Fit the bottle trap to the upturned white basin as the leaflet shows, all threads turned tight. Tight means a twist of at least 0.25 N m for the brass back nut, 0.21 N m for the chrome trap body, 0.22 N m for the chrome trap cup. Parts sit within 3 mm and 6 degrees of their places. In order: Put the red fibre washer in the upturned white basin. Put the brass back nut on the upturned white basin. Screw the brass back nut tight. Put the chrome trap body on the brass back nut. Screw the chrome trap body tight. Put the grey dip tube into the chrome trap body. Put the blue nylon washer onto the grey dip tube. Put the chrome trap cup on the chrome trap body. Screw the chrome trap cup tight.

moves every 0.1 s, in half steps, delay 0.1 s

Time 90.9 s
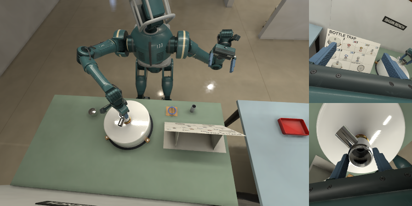C561 R447700346499600500436500577057e403636406 L585648385473524407404485524110e617706452

R501500503499614497500
R501500503499614497500
R502500501498614499500e515476506
R502500501500608500500
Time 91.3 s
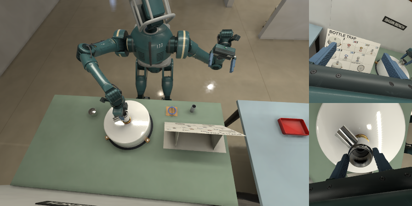C561 R447700346500600500513500599057e405633407 L585648385473524407404485524110e617706452

R502500501500570500500
hold
hold
hold
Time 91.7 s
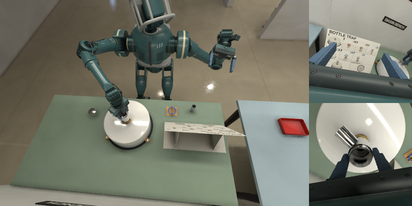C561 R447700346500600500560500580057e407630408 L585648385473524407404485524110e617706452

R502500501500500500513
hold
hold
hold
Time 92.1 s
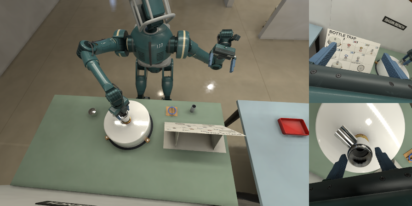C561 R447700346500600500560500580070e408630408 L585648385473524407404485524110e617706452

R498500499500476500500
R498500499500432500500
R500500500500398500500
R500500500500388500500
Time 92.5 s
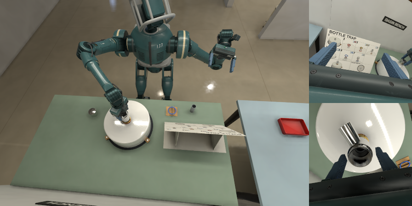C561 R447700346500600500533500595070e407631408 L585648385473524407404485524110e617706452

R500500500500386500500
R500500500500386500500
R500500500499386502500e492514499
R500500500499386502500
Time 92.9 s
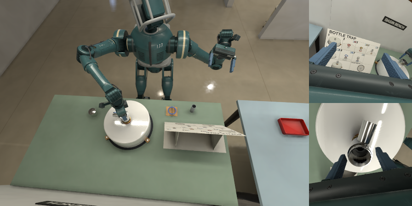C561 R447700346500600500453500588070e404636407 L585648385473524407404485524110e617706452

R500500500500386500500
R498500499500388500500
R498500499500386500500
R500500500500384500500e494512498
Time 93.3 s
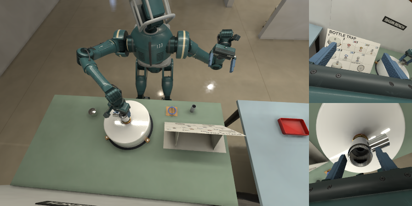C561 R447700346500600500403500526070e402639406 L585648385473524407404485524110e617706452

R500500500500386500500
R502500501499386502500
R500502500499386502500
R500500500500386500500
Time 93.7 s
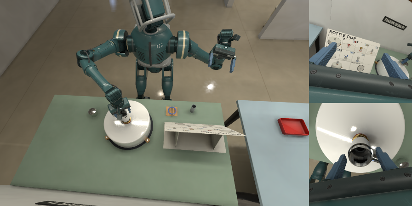C561 R447700346500600500415500447070e401642405 L585648385473524407404485524110e617706452

R500500500500386500500
R500500500500386500500e496508500
R500500500500386500500
R500500500499386502500
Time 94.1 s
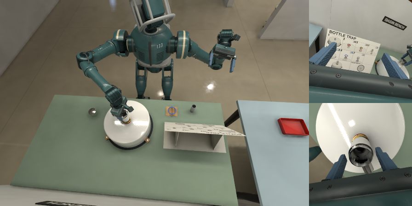C561 R447700346500600500482500402070e400645405 L585648385473524407404485524110e617706452

R500500500499386502500
R500500500499384502500
R500500500502386501500
R500500500502386501500e501506498
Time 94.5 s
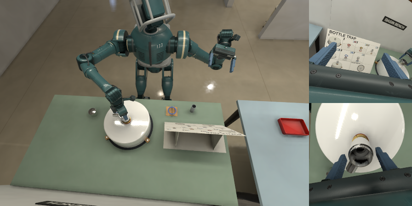C561 R447700346500600500560500420070e399647404 L585648385473524407404485524110e617706452

R500500500500386500500
R500500500500386500500
R500502500499386502500
R501500498499388502500
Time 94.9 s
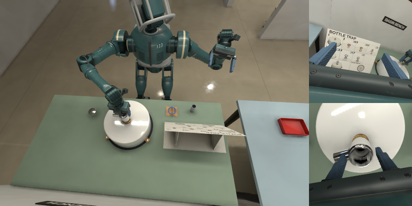C561 R447700346501600500599499489070e399649404 L585648385473524407404485524110e617706452

R500500500499412502500
R500500500500454500500
hold
hold
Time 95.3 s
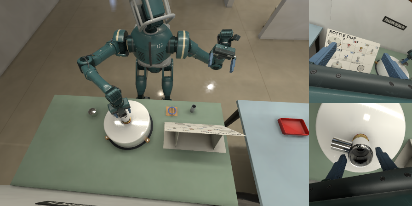C561 R447700346500600500592500540070e399651403 L585648385473524407404485524110e617706452

R500500500500502500460
R500500500500502500460
R500500500500500500460
R500500500500500500460
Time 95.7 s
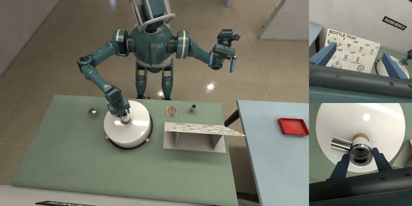C561 R447700346500600500592500539057e399651403 L585648385473524407404485524110e617706452

R500500500500500500490
R500500500500500500490
R500500500500524500490e502490501
R500500500500568500500
R500500500500602500500
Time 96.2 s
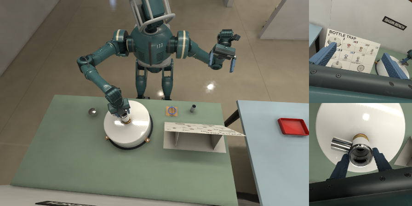C561 R447700346500600500596500528057e399651404 L585648385473524407404485524110e617706452

R500500500500612500500
R500500500501614498500
R500500500501614498500
R500500500501616498500e499486506
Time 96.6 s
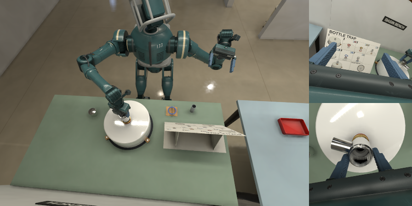C561 R447700346500600500587500450057e399649404 L585648385473524407404485524110e617706452

R500500500498616499500
R500500500498614499500
R500500500498612499500
R499500502498614499500
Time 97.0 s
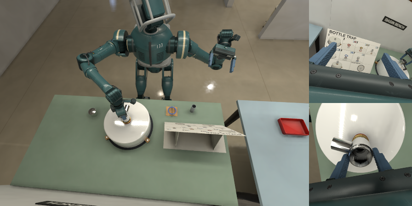C561 R447700346500600500522500402057e400647404 L585648385473524407404485524110e617706452

R499500502498614499500e500484504
R499500502498614499500
R499500502500616500500
R499500502500616500500
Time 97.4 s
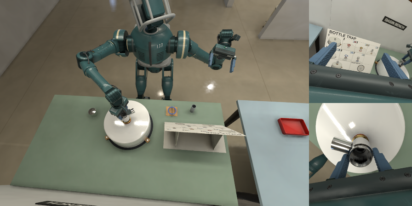C561 R447700346501600500443500418057e400644405 L585648385473524407404485524110e617706452

R499500502500614500500e505484504
R499500502500614500500
R499500502501614498500
R501500503501614498500
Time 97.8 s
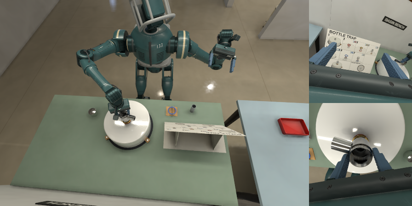C561 R447700346500600500401500485057e401641405 L585648385473524407404485524110e617706452

R501500503501614498500e507482505
R501500503501614498500
R501500503501616498500
R501500503499614497500
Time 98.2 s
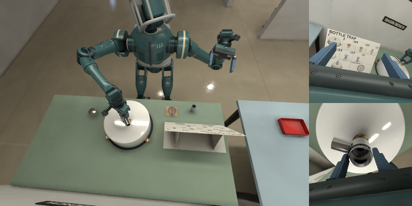C561 R447700346499600500422499563057e403638406 L585648385473524407404485524110e617706452

R501500503499614497500e508480506
R501500503499614497500
R501500503498614499500
R501500503500616500500
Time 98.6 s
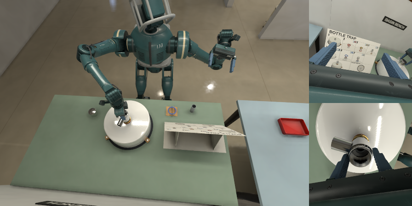C561 R447700346500600500493500600057e405635407 L585648385473524407404485524110e617706452

R501500503500614500500
R502500501500590500500
R502500501500546500500
hold
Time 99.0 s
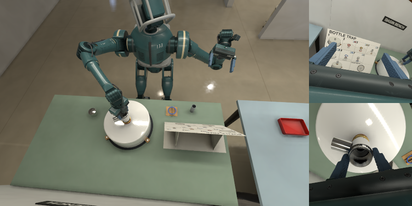C561 R447700346500600500559500581057e407631408 L585648385473524407404485524110e617706452

hold
R501500503500500500513
hold
hold
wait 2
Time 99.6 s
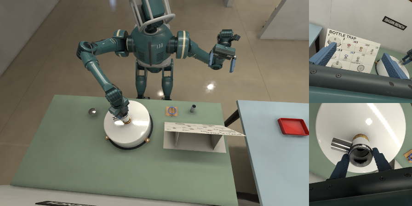C561 R447700346500600500560500580060e407631408 L585648385473524407404485524110e617706452

hold
R499500497500492500500
R499500497500458500500
R500500500500422500500
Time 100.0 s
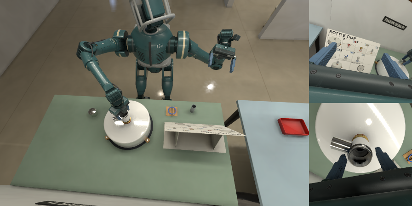C561 R447700346500600500556500583070e407631408 L585648385473524407404485524110e617706452

R500500500500402500500e490512498
R500500500500396500500
R500500500499396502500
R500502500499396502500
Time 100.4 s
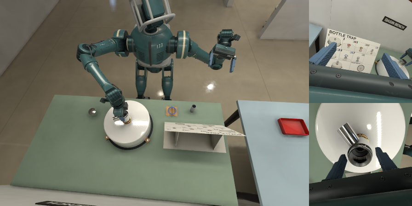C561 R447700346500600500490500599070e405634407 L585648385473524407404485524110e617706452

R500502500500396500500
R498500499500396500500
R498500499500396500500
R500500500500396500500e494510498
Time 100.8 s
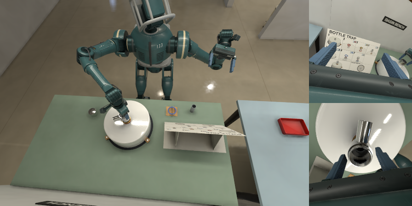C561 R447700346500600500425500566070e403638406 L585648385473524407404485524110e617706452

R500500500500396500500
R500500500499398502500
R500500500499398502500
R500500500500402500500
